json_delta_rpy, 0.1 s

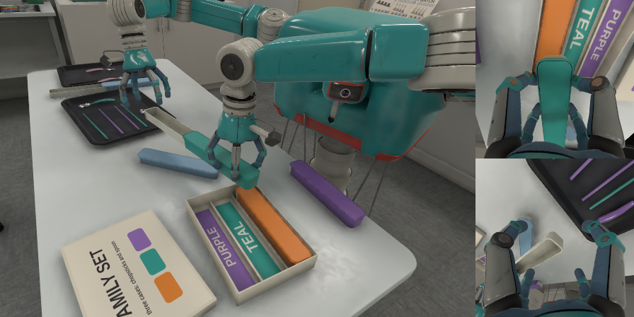R 469 -354 129, 2 26 -97, -100 2 -1, 106, tips 0 -60 123, 60 0 123, 0 59 123, -60 0 123. L 473 -9 100, 0 -1 -100, 72 70 -1, 56, tips 0 35 122, 35 0 122, 0 -35 123, -35 0 122. Base. Camera 825 326 455, -60 -56 -57, -71 70 6

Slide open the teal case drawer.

{"right": {"position": {"x": -1.0, "y": -2.8, "z": 6.0}, "rotation": {"roll": -0.3, "pitch": 0.6, "yaw": -0.5}, "grip": 0.72, "thumb": {"thumb_x": 0.0, "thumb_y": 1.0, "thumb_z": 0.7}, "index": {"index_x": -2.9, "index_y": 0.0, "index_z": 0.8}, "middle": {"middle_x": 0.0, "middle_y": -3.8, "middle_z": 0.8}, "ring": {"ring_x": 3.4, "ring_y": 0.0, "ring_z": 0.7}}, "left": {"grip": 0.33}}
